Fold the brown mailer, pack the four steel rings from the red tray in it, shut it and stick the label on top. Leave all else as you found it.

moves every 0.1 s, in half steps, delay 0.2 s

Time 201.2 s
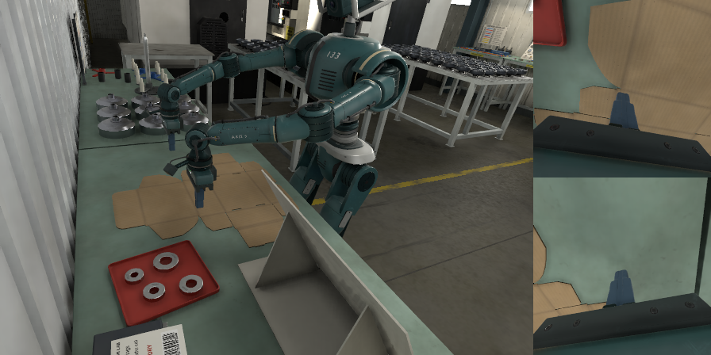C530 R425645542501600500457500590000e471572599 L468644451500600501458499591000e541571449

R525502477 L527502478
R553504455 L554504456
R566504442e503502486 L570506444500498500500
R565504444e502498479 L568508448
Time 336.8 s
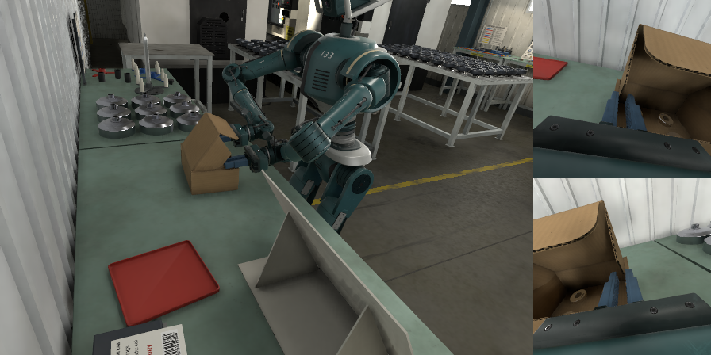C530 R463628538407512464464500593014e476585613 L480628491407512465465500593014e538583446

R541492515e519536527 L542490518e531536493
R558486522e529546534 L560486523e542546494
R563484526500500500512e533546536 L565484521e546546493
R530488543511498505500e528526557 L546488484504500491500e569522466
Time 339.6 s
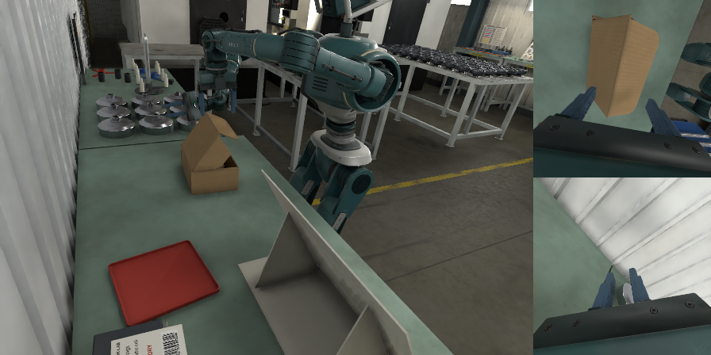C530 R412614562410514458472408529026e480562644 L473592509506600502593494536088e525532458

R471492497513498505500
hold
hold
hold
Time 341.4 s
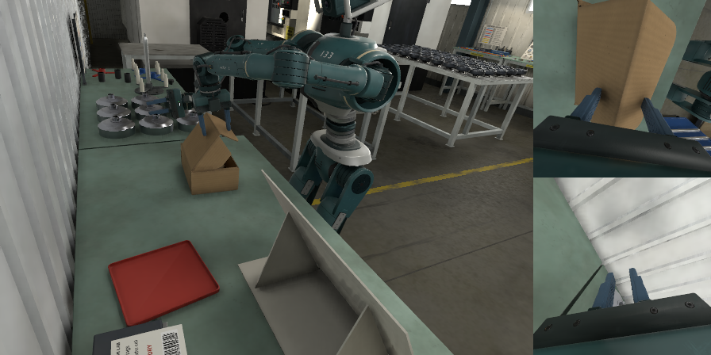C530 R399612561411515458479403511026e477560639 L472608509516599506592483535071e521542459

L504522502485500541494
L504522502486500538500
L508524501488500534500
L512528503488500529500
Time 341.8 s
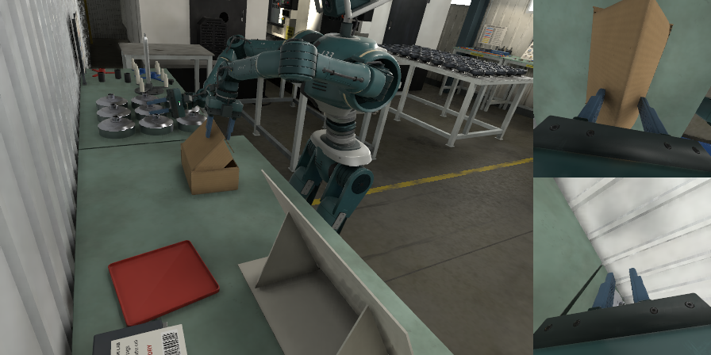C530 R399612561411515458479403511026e477560639 L473614510481598493592520535058e525537456

L514530504488500528500
L512530503488500528500
L510532502489500526500
L510530502491500520500e485514520
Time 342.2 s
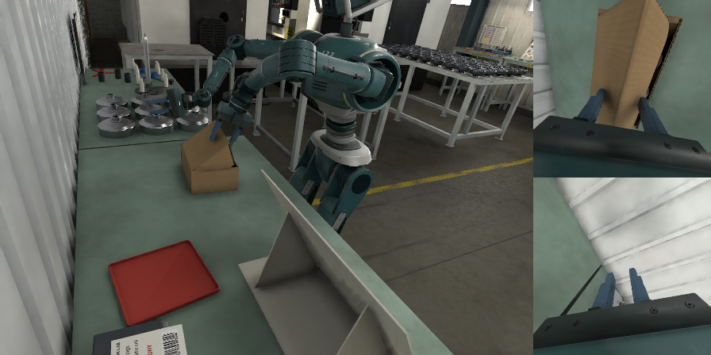C530 R399612561411515458479403511026e477560639 L475620510459590484584544532058e525537456

L512526503503500493500
L516520504514498461504
L516518504521498446500
L515520506521500446505
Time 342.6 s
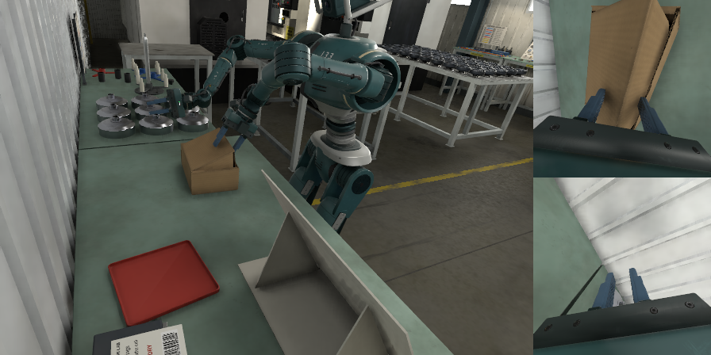C530 R399612561411515458479403511026e477560639 L477625511455588483582548531058e522539459

L513522505519500456500
L510522506514500467500
L507518505509500478500
L503514503505500487500
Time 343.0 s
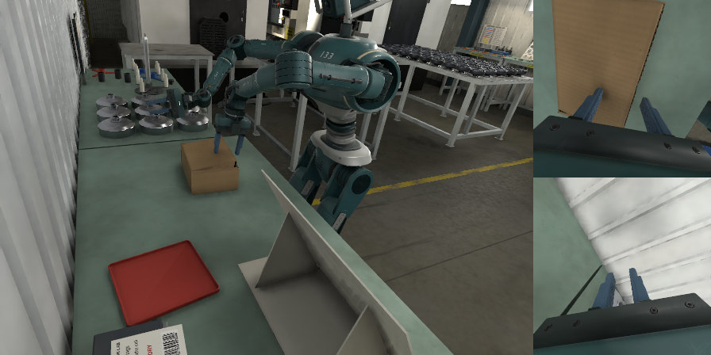C530 R399612561411515458479403511026e477560639 L480628512486599494592516535066e523543456

L502510501
L502508501
L502506501501502498500
L502500501
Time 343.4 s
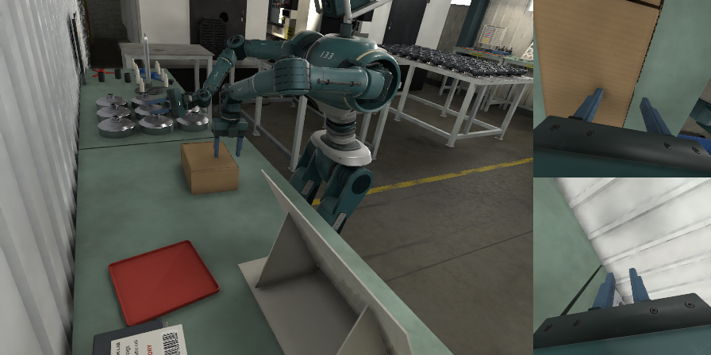C530 R399612561411515458479403511026e477560639 L481631513496600499593504536066e523547456

L502482501e502482501
L502460496500494500470e506472496
L516444477500464500500e523464475
L537440453503434499500e547458450
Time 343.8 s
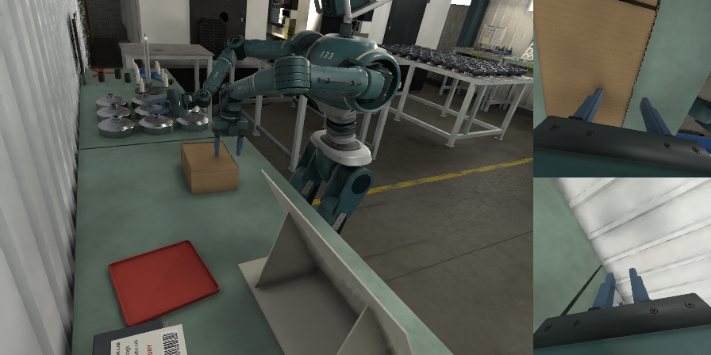C530 R399612561411515458479403511026e477560639 L481631513497600499594503535066e523546456

L552444439504418500500e560462441
L559450438504414500500e570464436
L563460438503416499500e572470443
L566466437503416497500e581476443
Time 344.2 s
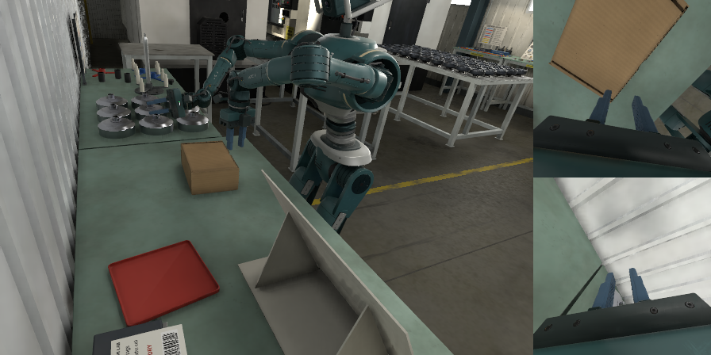C530 R399612561411515458479403511026e477560639 L489617503497600499566502575036e531537448

L568468437503416497500e585482447
L568468435502414496500e591488449
L568468435502414496500e595494455
L564472440501422498500e594498462
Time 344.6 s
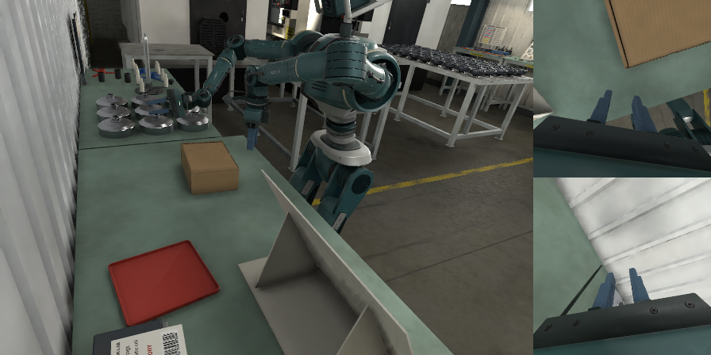C530 R399612561411515458479403511026e477560639 L503609489499600500510500600036e548532436

L542482463501450498500
hold
hold
R500502500 L498502499
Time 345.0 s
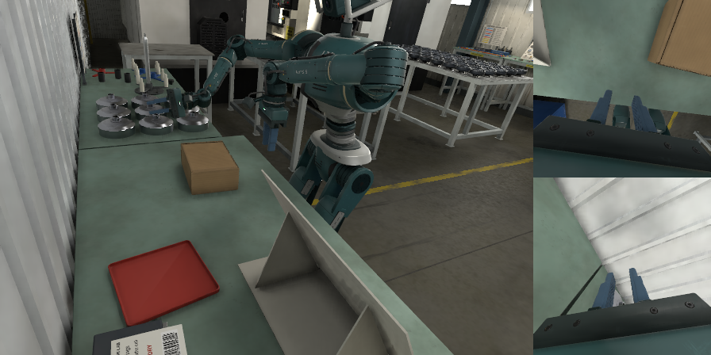C530 R400612561411515458479403511026e477560639 L514604479500600501465499594036e566532428

hold
B501503506
B503507515
B506512526
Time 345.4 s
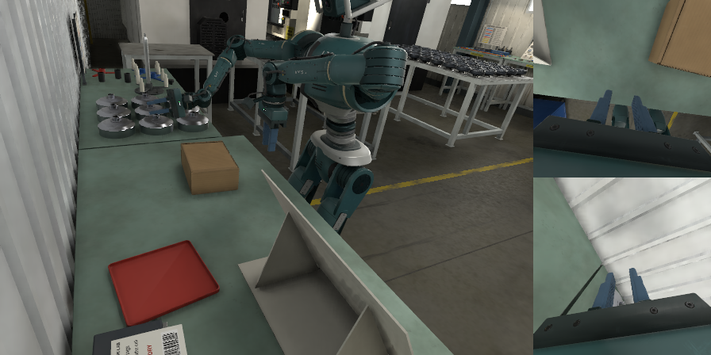C530 R400612561411515458479403511026e477560639 L514605479500600501465500594036e566532428

B508518537
B510523547
B511526556
B512530564
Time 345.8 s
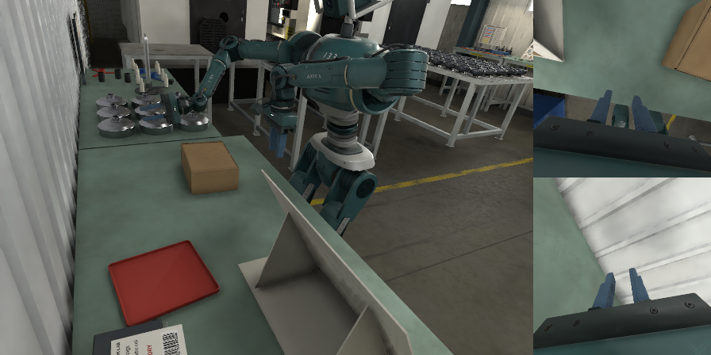C530 R399612539415515450478403509026e471560626 L521605467500600500457500590036e575532422

B513533570
B514536574
B515537578
B515538579
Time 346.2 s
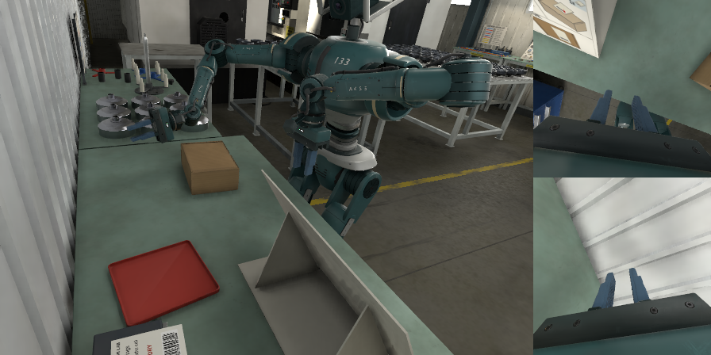C530 R407612490426515434476403505026e460560592 L540605443500600500440500580036e600532410

B515538581
B514537579
B514536576
B514534572
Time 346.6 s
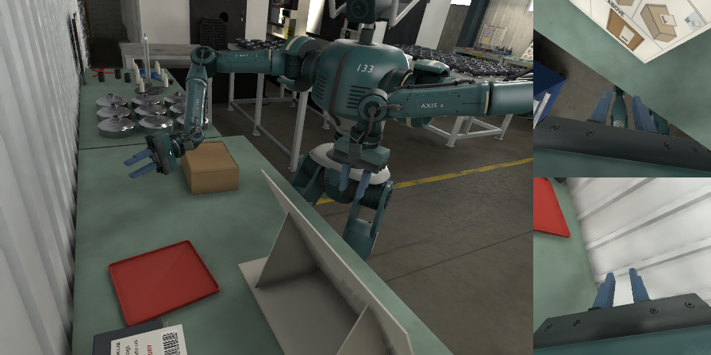C530 R424612440441515420476403500026e456560545 L564605422500600501425500566036e635532402

B513531565
B511528559
B510524550
L499498503 B508520542
